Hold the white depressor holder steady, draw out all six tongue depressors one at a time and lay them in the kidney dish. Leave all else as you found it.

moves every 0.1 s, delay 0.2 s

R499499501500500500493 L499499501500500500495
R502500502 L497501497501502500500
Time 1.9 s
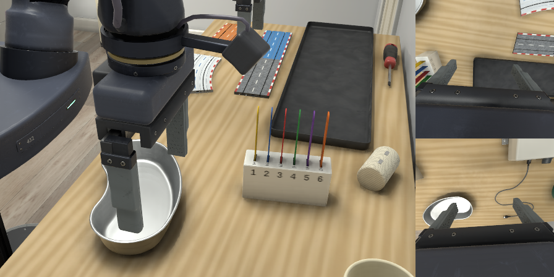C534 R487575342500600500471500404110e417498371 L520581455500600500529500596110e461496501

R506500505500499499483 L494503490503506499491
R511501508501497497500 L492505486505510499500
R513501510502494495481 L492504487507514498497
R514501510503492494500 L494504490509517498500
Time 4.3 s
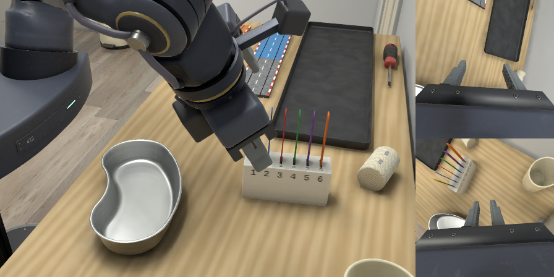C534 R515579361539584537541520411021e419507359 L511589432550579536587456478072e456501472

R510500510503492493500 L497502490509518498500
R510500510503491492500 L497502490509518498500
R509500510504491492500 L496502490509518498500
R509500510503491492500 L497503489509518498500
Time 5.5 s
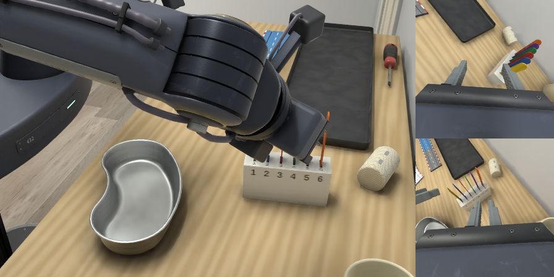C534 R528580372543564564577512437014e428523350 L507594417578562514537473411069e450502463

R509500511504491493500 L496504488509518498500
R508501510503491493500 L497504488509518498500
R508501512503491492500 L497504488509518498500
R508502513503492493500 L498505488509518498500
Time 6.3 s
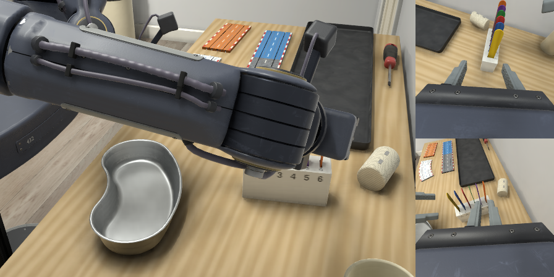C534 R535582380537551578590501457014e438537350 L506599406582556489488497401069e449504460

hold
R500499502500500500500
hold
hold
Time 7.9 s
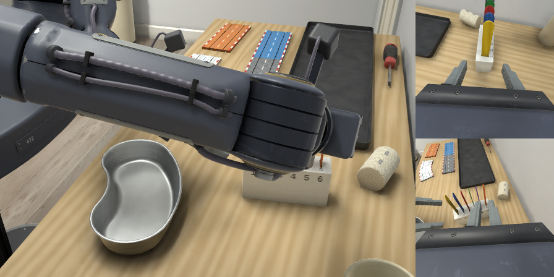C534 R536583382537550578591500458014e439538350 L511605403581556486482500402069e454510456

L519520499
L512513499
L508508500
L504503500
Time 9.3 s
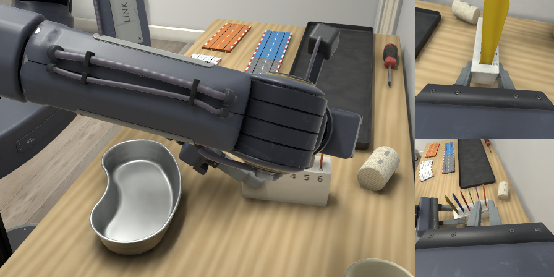C534 R536583382537550578591500458014e439538350 L521617401581556485482500402044e460519452

L499499501500500499490
L499499501500500500500
hold
hold
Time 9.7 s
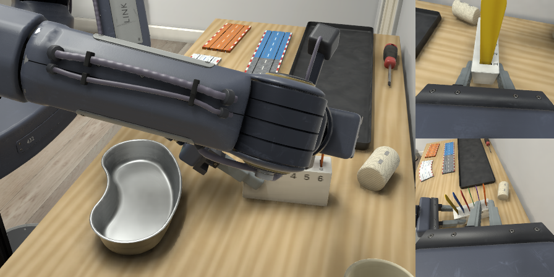C534 R536583382537550578591500458014e439538350 L521617401582556485482500402044e459519452

hold
L500499502500502500500
L500499503500505500500
L501499504499509500500
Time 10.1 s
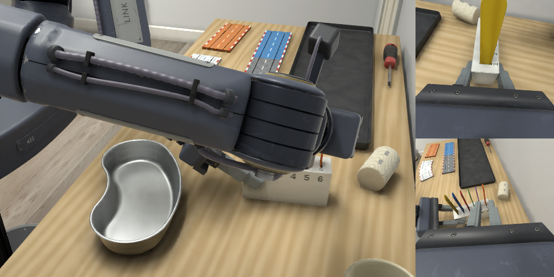C534 R536583382537550578591500458014e439538350 L521617401581556485481500402044e460518452

L501499505499511500500
L501499506500512499500
L500499505500511499500
L500499504500510500500
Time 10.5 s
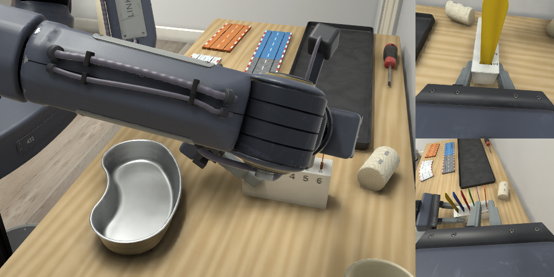C534 R536583382537550578591500458014e439538350 L522617403578556473467500405044e462516457

L500499503500507500500
L499499502500504500500
hold
hold
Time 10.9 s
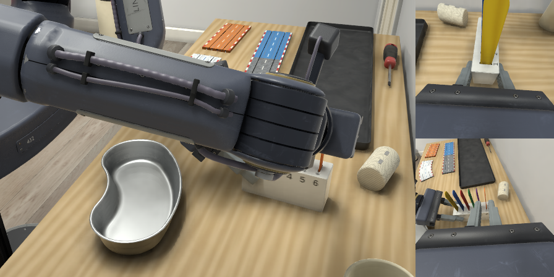C534 R536583382537550578591500458014e439538350 L522617404575556465458500409044e465515461

L500499501
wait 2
L500499501
L501499501
hold
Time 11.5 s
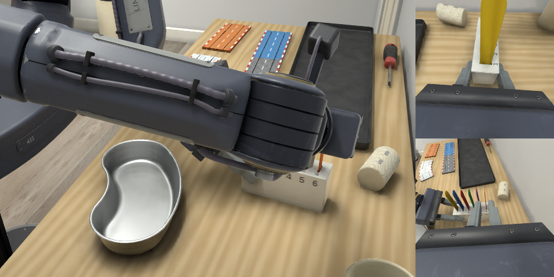C534 R536583382537550578591500458014e439538350 L522617404575556465457500410044e465515461

hold
hold
R504506511
R509513521
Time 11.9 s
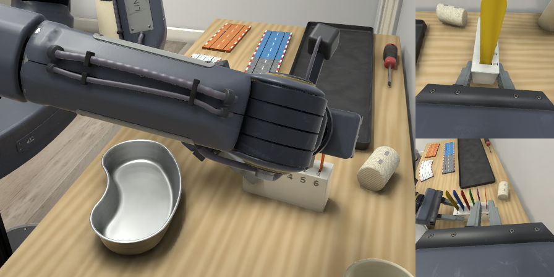C534 R536583382537550578591500458014e439538350 L522617404575556465457500410044e465515461

R512517528
R512516526
R508512521
R505507513
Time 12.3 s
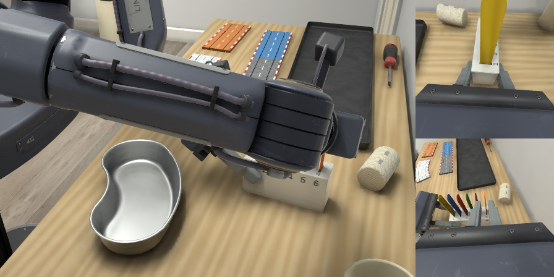C534 R541589391536550579591500458014e443541354 L522617404575556465457500410044e465515461

R502503507
R501501504
hold
hold
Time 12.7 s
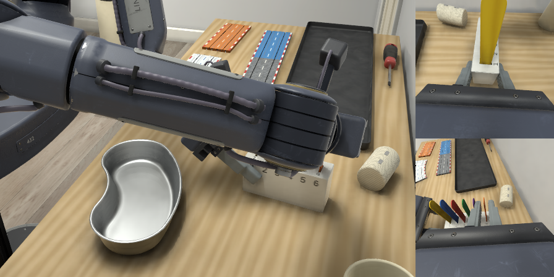C534 R543591395537550578591500458014e445543355 L522617404575556465457500410044e465515461

R499499501500501500487
hold
R499498501500500500500
hold
hold
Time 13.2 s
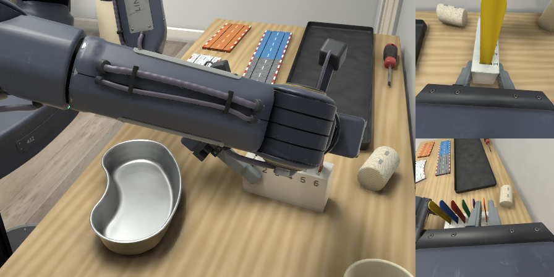C534 R543591395537550578590500457001e445542355 L522617404575556465457500410044e465515461

hold
R499491501
R499482501
R499470501
R498464500
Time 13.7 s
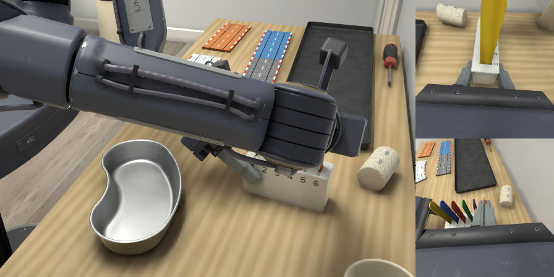C534 R543589395537550578590500457000e444541355 L522617404575556465457500410044e465515461

R491464492500501501500
R483472484500502503500
R477486481501506509500
R478500484502510514500
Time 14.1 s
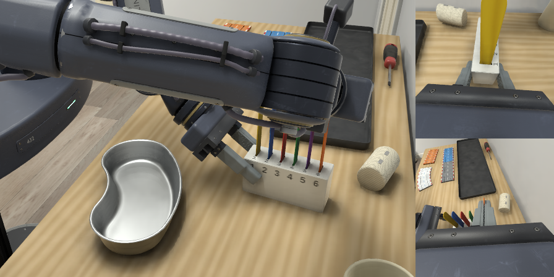C534 R541576392538550578590501456000e440533355 L522617404575556465457500410044e465515461

R480506488503512516500
R482507491503512516500
R484506493503512515500
R483507493502513515500
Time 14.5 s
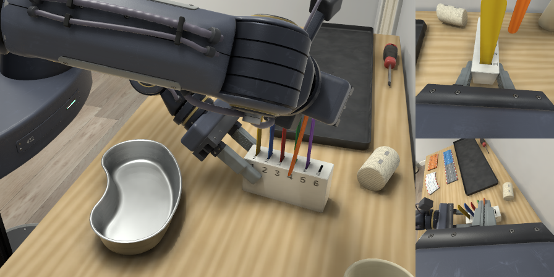C534 R532576386538554575581519445000e433526352 L522617404575556465457500410044e465515461

R483506494502513515500
R483507495502513515500
R483507495503513514500
R482507496503514514500
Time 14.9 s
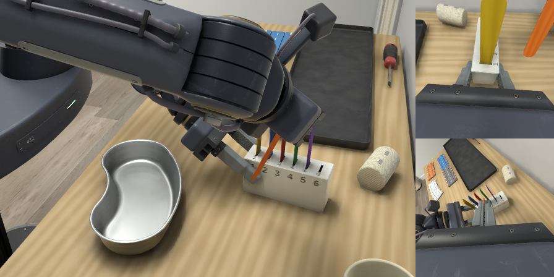C534 R526579383539560570564537432000e427520352 L522617404575556465457500410044e465515461

R483507496502514514500
R483507496502514514500
R482507497503514514500
R481508497503515514500
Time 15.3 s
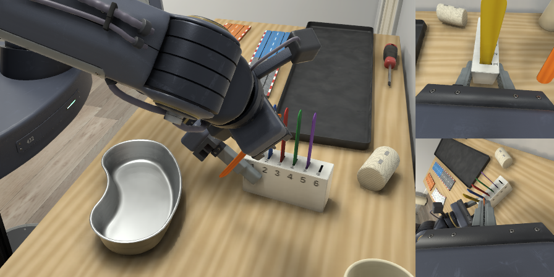C534 R519582381540565564540550424000e422514354 L522617404575556465457500410044e465515461

R482507498503514513500
R482508498503515513500
R483508498503515513500
R482508498503515513500
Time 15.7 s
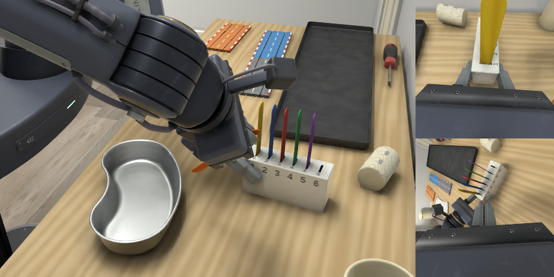C534 R512585379540570559514560421000e418509356 L522617404575556465457500410044e465515461

R482508498503515512500
R482508500503515512500
R482507500504515512500
R482508500504515512500
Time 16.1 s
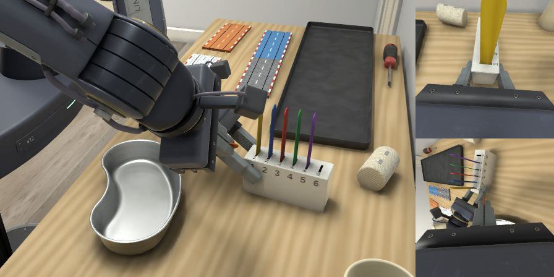C534 R504589378540574554485563424000e414504359 L522617404575556465457500410044e465515461

R482508499504516512500
R482508501505516512500
R483508501505516511500
R483509502505516511500
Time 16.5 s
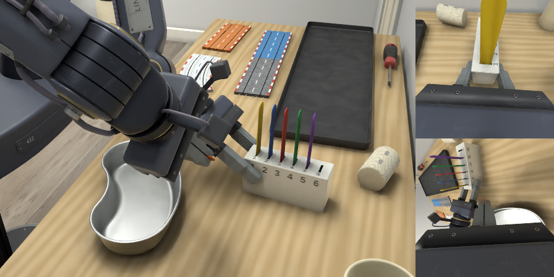C534 R496593378539578550455563437000e411501362 L522617404575556465457500410044e465515461

R482509502505515511500
R482509502505515511500
R484509503506515510500
R484510503506516511500
